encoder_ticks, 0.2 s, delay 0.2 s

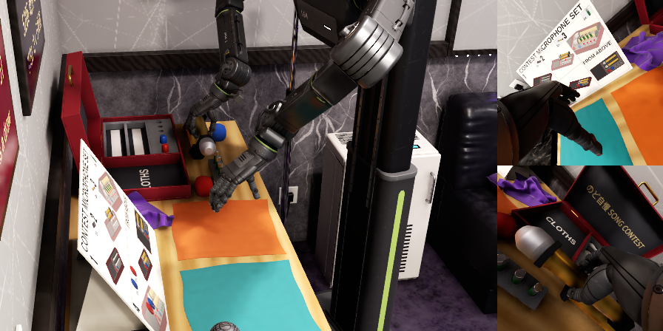R joints 35 67 -102 119 -14 -59 111, 314 -277 91, -1 0 -100, 99 -16 -1, 28, tips 12 18 104, 18 59 105, 4 59 105, -10 59 102, -23 58 92. L joints 89 52 -141 122 8 -55 114, 416 225 177, 0 0 -100, -100 0 0, 81, tips 13 10 103, 18 -89 104, 3 -90 105, -11 -90 102, -24 -88 86. Torso joints 925. Base. Camera 883 1353 911, -35 -81 -47, -92 39 3
2443,2812,890,3402,1889,1377,3308,28,12,18,104,18,59,105,4,59,105,-10,59,102,-23,58,92,3063,2644,438,3441,2137,1424,3347,81,13,10,103,18,-89,104,3,-90,105,-11,-90,102,-24,-88,86,925,0,0,2048

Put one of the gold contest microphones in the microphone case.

2528,2852,926,3267,2009,1568,3229,13,12,47,93,17,45,101,4,50,102,-10,55,101,-22,56,91,3061,2644,438,3440,2136,1425,3348,81,13,10,103,18,-89,104,3,-90,105,-11,-90,102,-24,-88,86,926,0,0,2048
